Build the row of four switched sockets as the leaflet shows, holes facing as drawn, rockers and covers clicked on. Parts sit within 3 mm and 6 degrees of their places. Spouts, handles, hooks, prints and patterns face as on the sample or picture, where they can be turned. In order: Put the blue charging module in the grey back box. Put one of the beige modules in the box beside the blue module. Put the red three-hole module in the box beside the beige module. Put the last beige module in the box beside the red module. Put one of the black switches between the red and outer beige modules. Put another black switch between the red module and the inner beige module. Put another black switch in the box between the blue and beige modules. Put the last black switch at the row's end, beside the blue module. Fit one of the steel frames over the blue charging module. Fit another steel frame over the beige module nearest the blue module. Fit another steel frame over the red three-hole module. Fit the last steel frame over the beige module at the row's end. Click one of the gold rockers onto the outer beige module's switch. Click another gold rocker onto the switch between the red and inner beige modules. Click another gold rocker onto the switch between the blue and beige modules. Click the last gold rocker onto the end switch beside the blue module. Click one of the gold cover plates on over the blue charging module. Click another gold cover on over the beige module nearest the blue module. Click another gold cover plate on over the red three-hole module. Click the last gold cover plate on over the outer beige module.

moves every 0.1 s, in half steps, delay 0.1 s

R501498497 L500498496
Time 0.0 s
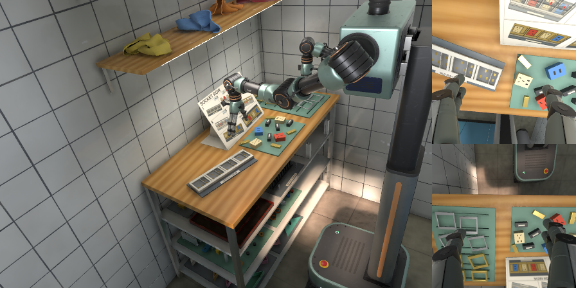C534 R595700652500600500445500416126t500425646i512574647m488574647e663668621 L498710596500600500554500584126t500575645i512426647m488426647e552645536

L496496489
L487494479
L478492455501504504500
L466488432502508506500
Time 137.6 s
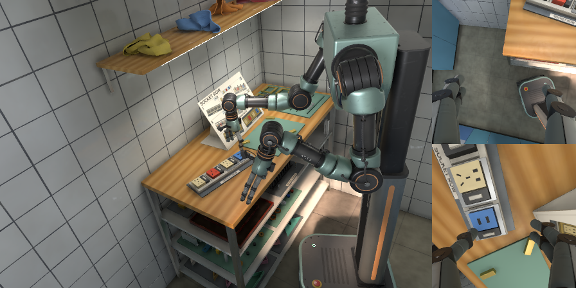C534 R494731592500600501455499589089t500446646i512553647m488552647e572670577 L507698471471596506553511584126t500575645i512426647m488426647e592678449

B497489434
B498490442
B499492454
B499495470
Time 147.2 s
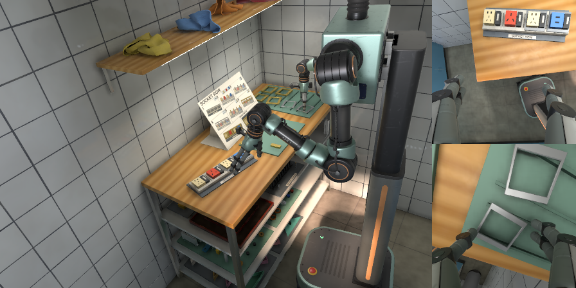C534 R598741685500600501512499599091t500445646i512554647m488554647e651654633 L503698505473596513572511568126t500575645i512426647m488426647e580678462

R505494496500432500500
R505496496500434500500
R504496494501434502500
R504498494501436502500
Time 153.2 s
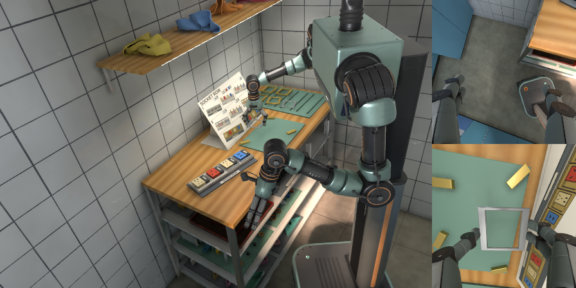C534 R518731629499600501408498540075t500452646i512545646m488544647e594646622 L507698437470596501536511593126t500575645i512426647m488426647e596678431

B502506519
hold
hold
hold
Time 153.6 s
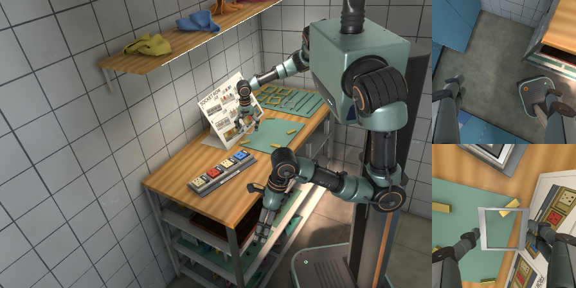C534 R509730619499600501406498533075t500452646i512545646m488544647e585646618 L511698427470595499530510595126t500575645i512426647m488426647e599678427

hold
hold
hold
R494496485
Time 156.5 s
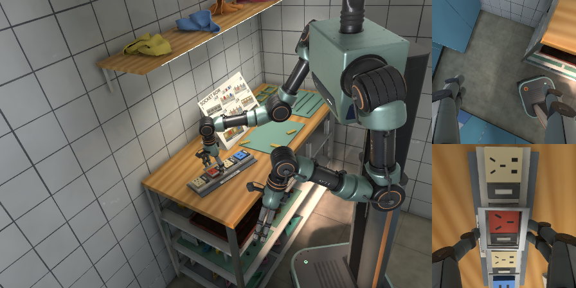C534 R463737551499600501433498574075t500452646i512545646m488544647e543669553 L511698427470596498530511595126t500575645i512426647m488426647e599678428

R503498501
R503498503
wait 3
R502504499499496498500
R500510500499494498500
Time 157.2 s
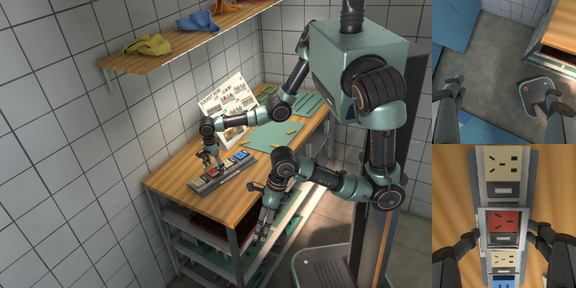C534 R464737551499600501433498574075t500452646i512545646m488544647e544669554 L511698427470596498530511595126t500575645i512426647m488426647e599678428

R500510500
R500508500
R503510501
R505510502
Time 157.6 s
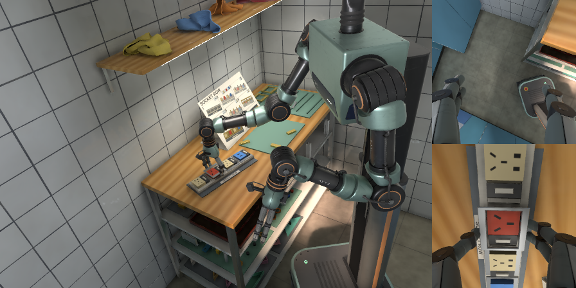C534 R463740551500600501431499572075t500452646i512545646m488544647e542668554 L511698427470596498530511595126t500575645i512426647m488426647e599678428

R504510500
R502510499
R500506500
hold
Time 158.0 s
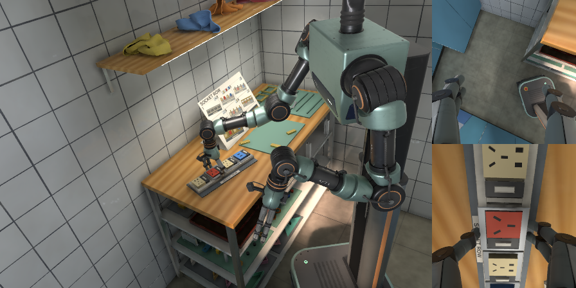C534 R464742552500600501431499572075t500452646i512545646m488544647e542668554 L511698427470596498530511595126t500575645i512426647m488426647e599678428

hold
Rt500507500i500494500m500494500
Rt500501500i500500501m500500501
Rt500499500i500502500m500502500
R504500499500498500500t500497500i500503500m500503500
Rt500496500i500503500m500503500
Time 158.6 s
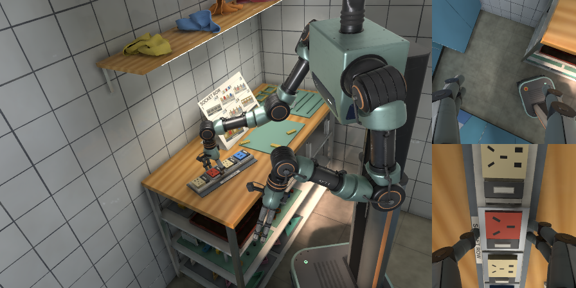C534 R464743552500600501431499572078t500451646i512547647m488545647e542668554 L511698427470596498530511595126t500575645i512426647m488426647e599678428

Rt500495500i500505500m500507500
Rt500497500i500505500
Rt500499500i500503500
R501498502i500501500m500501500
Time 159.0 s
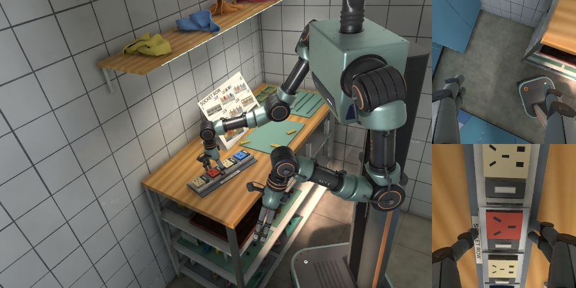C534 R464743551500600501430499572088t500446646i512551647m488551647e542668553 L511698427470596498530511595126t500575645i512426647m488426647e599678428

hold
R501492502
R502484499
R505470502500498500500
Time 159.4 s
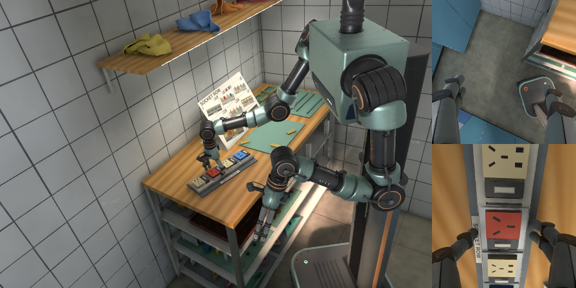C534 R464742552500600501430499572088t500447646i512552647m488552647e542668554 L511698427470596498530511595126t500575645i512426647m488426647e599678428

R509452505500494500500
R519448514500488500500
R532458522500480500500
R536470525500480500500
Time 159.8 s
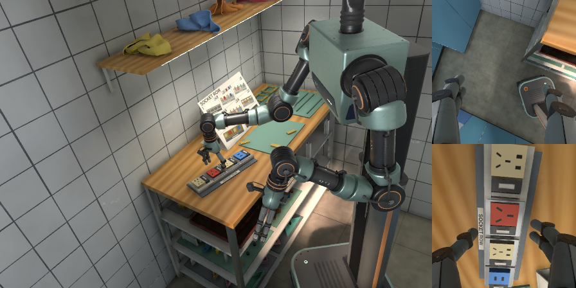C534 R466733553499600501426499567088t500447646i512552647m488552647e545670555 L511698427470596498530511595126t500575645i512426647m488426647e599678428

R530484520500488500500
R518494512
hold
hold
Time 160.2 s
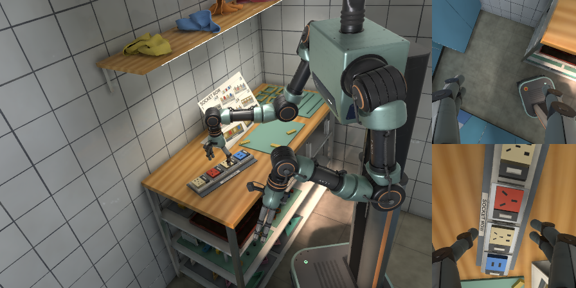C534 R471730557499600501421499561088t500447646i512552647m488552647e551673559 L511698428470595498530511595126t500575645i512426647m488426647e599678428

hold
R503498501
B498496497
B493487487
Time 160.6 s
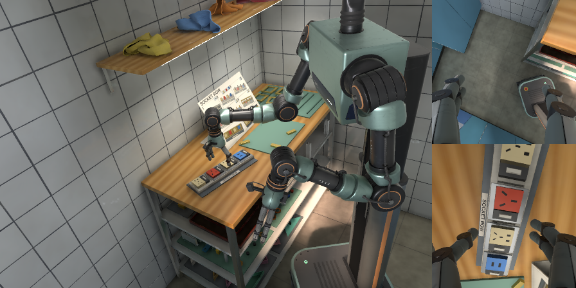C534 R471730557499600501421499561088t500447646i512552647m488552647e551672559 L511698427470596498530511595126t500575645i512426647m488426647e599678428

B485474473
R506500509 B477462461
B472454453
B470450449
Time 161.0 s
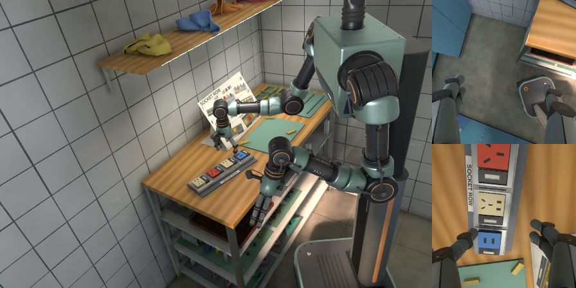C534 R483731580500600502427499568088t500447646i512552647m488552647e561673572 L511699447471596502538510592126t500575645i512426647m488426647e600678438

B470452450
B474458456
R496496489502498499500 B480467464
B488479477
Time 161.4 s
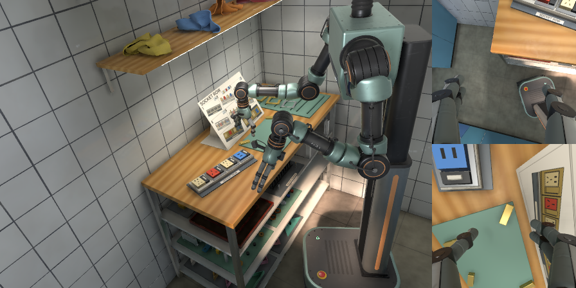C534 R509731618499600501437499578088t500447646i512552647m488552647e585673598 L519698483471595505550511586126t500575645i512426647m488426647e604678460

R497498493
hold
hold
hold
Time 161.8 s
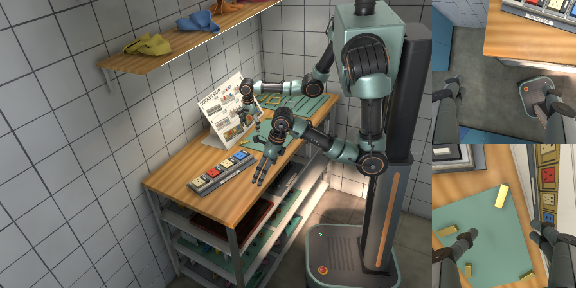C534 R513731623500600501438499579088t500447646i512552647m488552647e591672604 L519698487471596506553511584126t500575645i512426647m488426647e604678464

hold
hold
hold
hold
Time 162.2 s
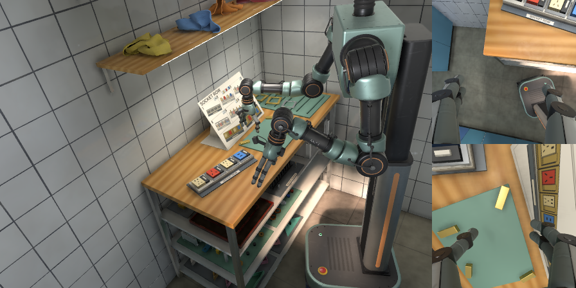C534 R513731623500600501438499579088t500447646i512552647m488552647e591673604 L519698487471595506553511584126t500575645i512426647m488426647e605678465

hold
hold
R510498509t500502500i500499500
R523498525t500503500m500499500
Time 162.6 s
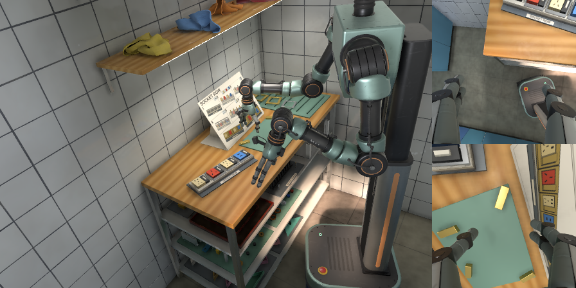C534 R513731623500600501438499579088t500447646i512552647m488552647e591672604 L519698487471596506553511584126t500575645i512426647m488426647e605678465

R543498548500496500500t500508500i500495500m500496500
R556498564500492500500t500501500i500499500m500499500
R565500575500488500500t500506500i500495500m500496500
R567498581500486500500t500499500i500498500m500499500
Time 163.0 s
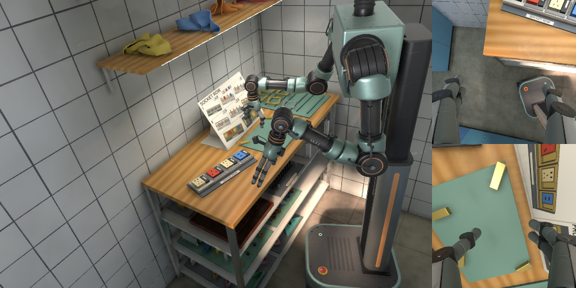C534 R522731633500600501435499576081t500451646i512550647m488550647e598673611 L519698487471596506553511584126t500575645i512426647m488426647e605678465

R569498582500484500500t500497500i500501500m500500499
R569498582500484500500t500496500i500502500m500501500
R572500583500486500500
R569498580498486501500
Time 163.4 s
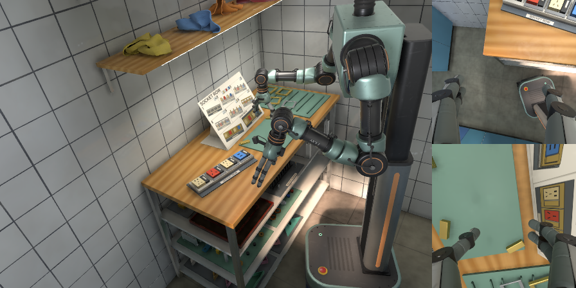C534 R537731651500600501427499568083t500450646i512550647m488550647e612670627 L519698487471596506553511584126t500575645i512426647m488426647e605678465

R569498580498484501500
R570498584500484500500
R569498582500486500500
R569498580500486500500
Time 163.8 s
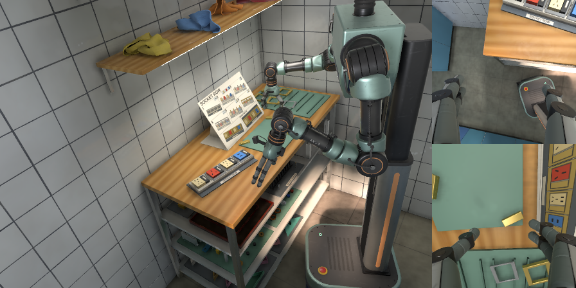C534 R551731669499600501420499560083t500449646i512550647m488550647e625660642 L519698487471596506553511584126t500575645i512426647m488426647e605678465

R571498581500484500500
R571498579500484500500
R571502581500486500500
R568508578500486500500
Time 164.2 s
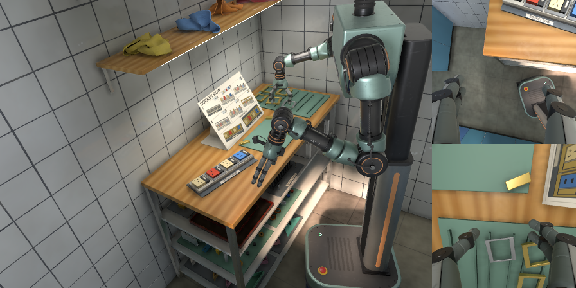C534 R566731686499600500414499551083t500449646i512550647m488550647e634648653 L519698487471596506553511584126t500575645i512426647m488426647e604678465

R558520569500488500500
R548530556503492501500
R530532531
R514526514
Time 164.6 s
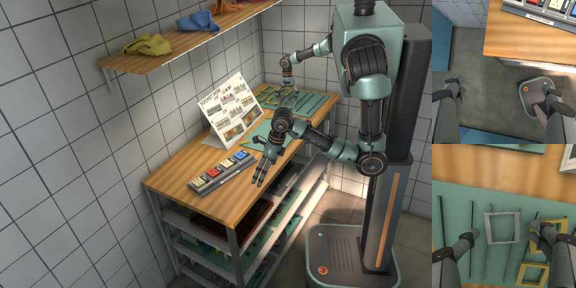C534 R577736700499600500410499544083t500449646i512550647m488550647e635643656 L519698487471596506553511584126t500575645i512426647m488426647e604678465

R505518502
R504512499
hold
R501500497500500500500
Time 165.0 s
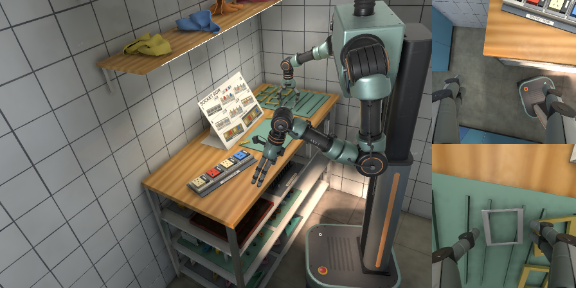C534 R578740701499600501410499544083t500449646i512550647m488550647e633646654 L519698487471596506553511584126t500575645i512426647m488426647e604678465

hold
hold
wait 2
R500496496
hold
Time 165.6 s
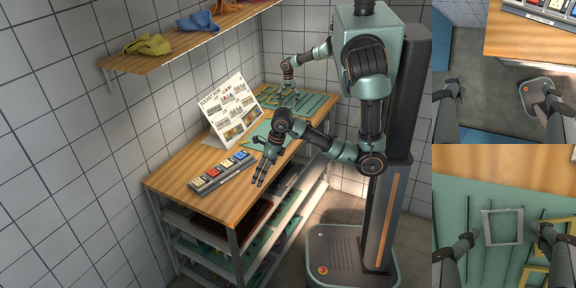C534 R578740701499600501410499544083t500449646i512550647m488550647e633647654 L519698487471596506553511584126t500575645i512426647m488426647e604678465

hold
R501496497
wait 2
Rt500509500i500492500m500492500
Rt500513500i500488500m500489500
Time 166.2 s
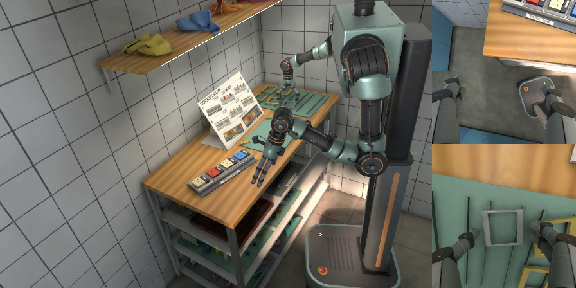C534 R578740701499600501410499544083t500449646i512550647m488550647e633647654 L519698487471596506553511584126t500575645i512426647m488426647e604678465

Ri500488500m500489500
Ri500488500m500488500
Rt500506500i500488500m500488500
Rt500511500i500488500m500488500
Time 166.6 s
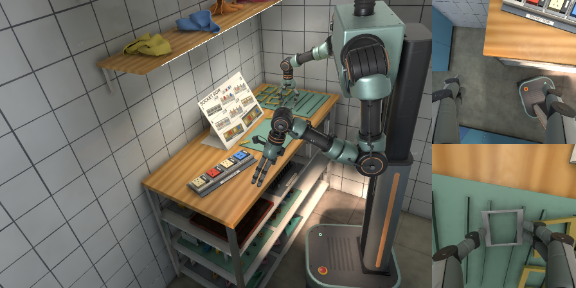C534 R578740701499600501410499544058t500462646i512536647m488537647e633647654 L519698487471596506553511584126t500575645i512426647m488426647e604678465

Rt500512500i500488500m500488500
Rt500512500i500488500m500487500
Rt500513500i500489500m500488500
Rt500512496i500491497m500491497
